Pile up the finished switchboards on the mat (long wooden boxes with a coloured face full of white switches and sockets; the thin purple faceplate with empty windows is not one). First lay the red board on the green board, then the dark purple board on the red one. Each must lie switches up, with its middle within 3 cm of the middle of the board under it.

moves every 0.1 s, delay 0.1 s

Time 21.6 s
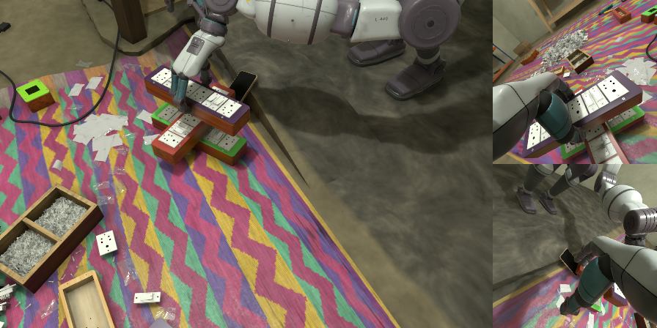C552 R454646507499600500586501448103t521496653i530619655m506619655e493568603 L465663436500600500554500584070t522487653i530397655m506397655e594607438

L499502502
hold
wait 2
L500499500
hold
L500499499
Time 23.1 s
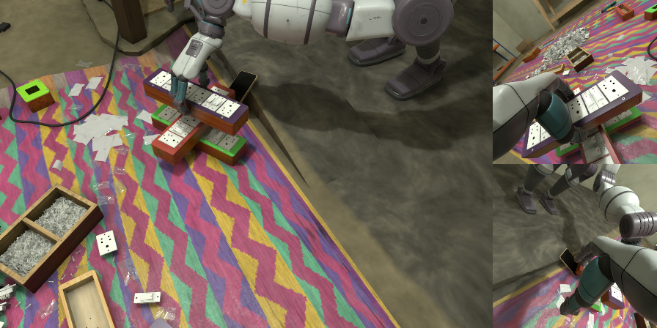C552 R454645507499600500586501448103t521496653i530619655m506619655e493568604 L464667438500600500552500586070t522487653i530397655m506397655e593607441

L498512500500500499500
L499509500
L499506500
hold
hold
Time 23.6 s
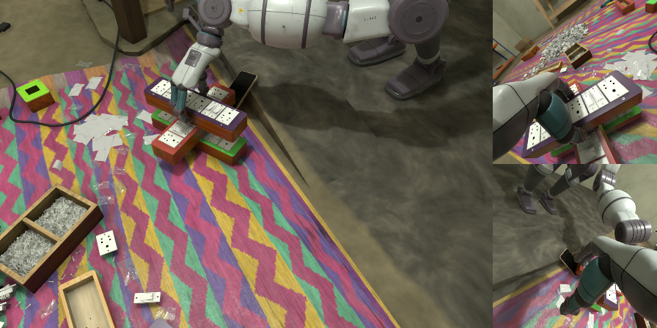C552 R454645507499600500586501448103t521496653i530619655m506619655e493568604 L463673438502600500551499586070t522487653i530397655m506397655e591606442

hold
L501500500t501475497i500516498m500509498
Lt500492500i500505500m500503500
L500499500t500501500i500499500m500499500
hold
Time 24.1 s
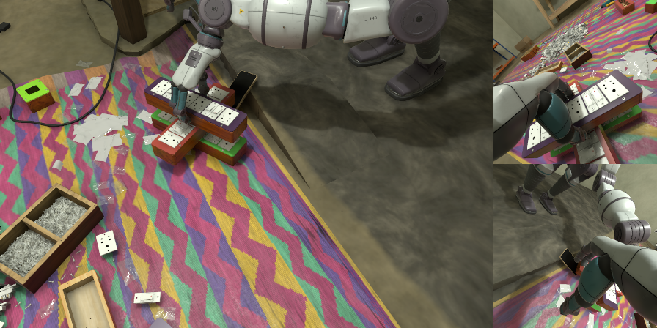C552 R454645507499600500586501448103t521496653i530619655m506619655e493568604 L463673438502600500551499586071t522488654i530397655m506396655e591606442

Li500499500m500499500
L500499500t501500500i500499500m500499500
L500492500t500502500i500497500m500497500
L500484499t500507500i500493500m500494500
L501471499t499509500i500491500m500491500e502499494
L504463499t500510500i500490500m500490500e503499492
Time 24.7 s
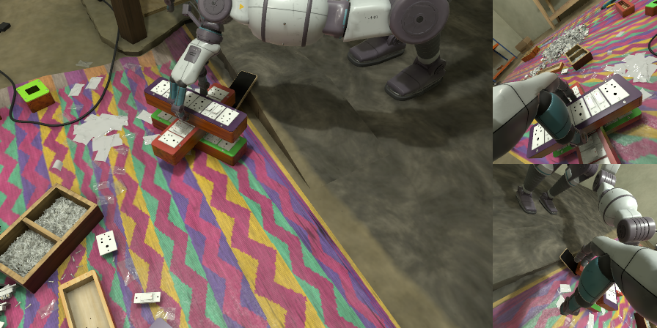C552 R454645507499600500586501448103t521496653i530619655m506619655e493568604 L463669438501600500551499586083t522494654i530390655m506390655e591606442

L512457496t500508500i500492500m500491500e511501490
L523458493i500496500m500496500e518501478
L532465489e523499467
L533473489e524498470
L528482492e522500482
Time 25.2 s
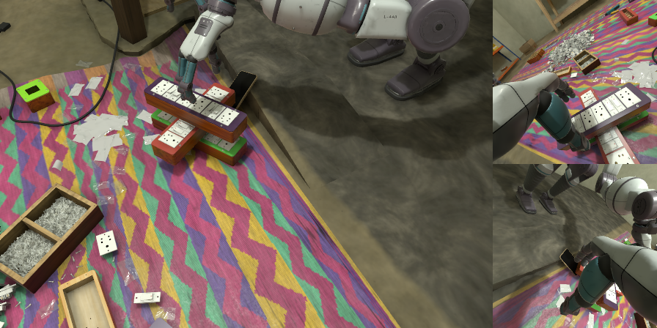C552 R454645507499600500586501448103t521496653i530619655m506619655e493568604 L473649435501600500551500586102t521504653i530381655m506381655e598606433

L520488494e516500491
L510495496
hold
hold
L500500501
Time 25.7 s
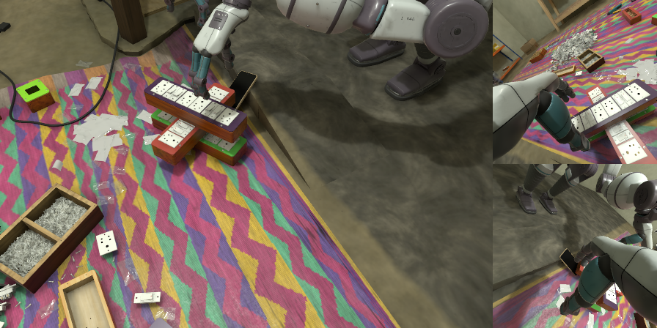C552 R454645507499600500586501448103t521496653i530619655m506619655e493568603 L480645433501600500551499586103t521504653i530381655m506381655e605606428

hold
hold
hold
hold
hold
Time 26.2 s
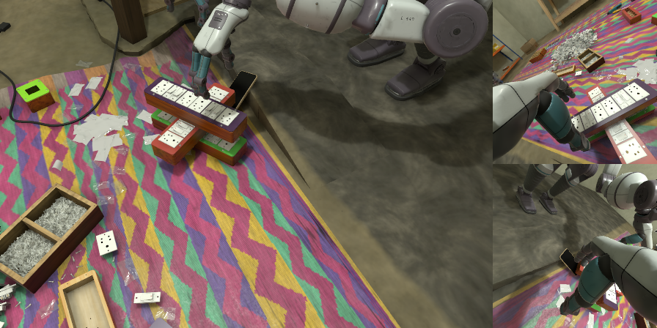C552 R454645507499600500586501448103t521496653i530619655m506619655e493568603 L480645433502600500551499586103t521504653i530381655m506381655e605606428

hold
hold
hold
hold
hold
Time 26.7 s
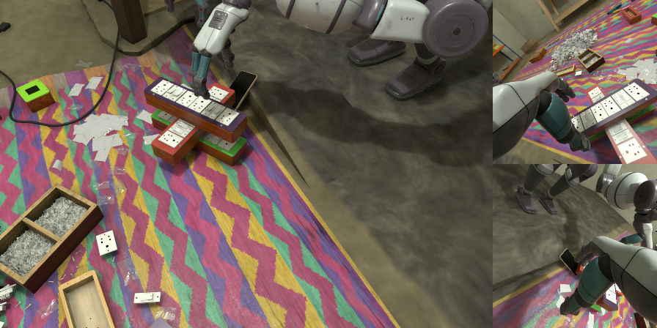C552 R454645507499600500586501448103t521496653i530619655m506619655e493568604 L480645433502600500551499586103t521504653i530381655m506381655e605606428

done
